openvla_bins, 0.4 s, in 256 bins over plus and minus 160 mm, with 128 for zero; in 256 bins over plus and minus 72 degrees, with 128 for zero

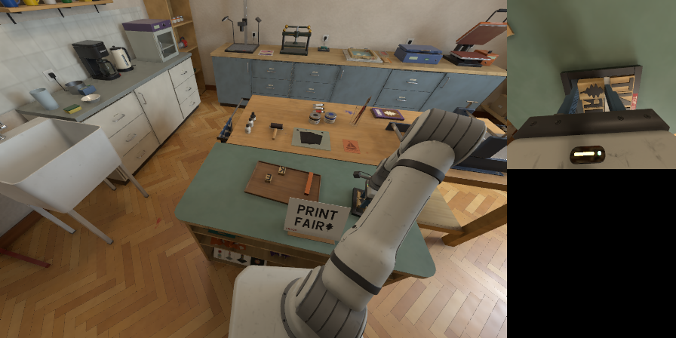R 526 153 842, 0 68 73, 41 -67 63, 49. Base. Camera 769, 0 -69 -73

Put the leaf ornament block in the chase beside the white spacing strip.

130 132 130 128 128 128 95 128 128 128
